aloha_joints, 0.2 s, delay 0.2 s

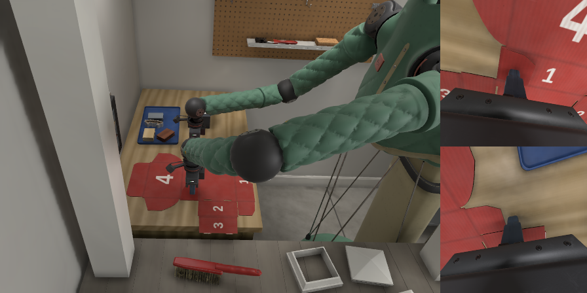R joints 30 27 -39 90 38 -97 31, 773 -208 799, 0 0 -100, 6 -100 0, 0. L joints 82 25 -122 90 81 -55 73, 754 74 800, 0 0 -100, 6 -100 0, 0. Torso joints 845. Base. Camera 663 1015 1771, 0 -79 -62, -100 -4 6
[1.434, 0.434, -2.128, 1.563, 1.410, -0.957, 1.280, 0.00, 0.515, 0.476, -0.682, 1.565, 0.671, -1.689, 0.534, 0.00, 0.845, 0.000, 0.000, 0.000]

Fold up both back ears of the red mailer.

[1.430, 0.432, -2.128, 1.558, 1.411, -0.956, 1.277, 0.00, 0.518, 0.454, -0.692, 1.561, 0.657, -1.694, 0.548, 0.00, 0.845, 0.000, 0.000, -0.001]
